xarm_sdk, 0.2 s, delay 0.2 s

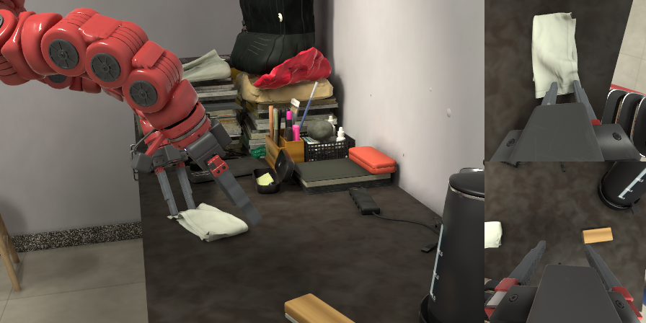R 557 -438 156, 50 7 -86, 14 -99 0, 79. L 491 -48 18, 19 -46 -86, -92 -38 0, 31. Camera 415 -1273 474, 16 95 -28, 98 -18 -5
right.set_servo_cartesian([557.0, -438.1, 155.5, -179.9, -30.2, 8.0])
right.set_gripper_position(843)
left.set_servo_cartesian([490.5, -48.2, 17.8, 179.8, -30.1, -67.3])
left.set_gripper_position(330)

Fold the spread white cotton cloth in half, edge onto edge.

right.set_servo_cartesian([557.3, -438.1, 155.5, -179.9, -30.2, 8.0])
left.set_servo_cartesian([489.8, -49.6, 21.9, 179.7, -27.6, -67.2])
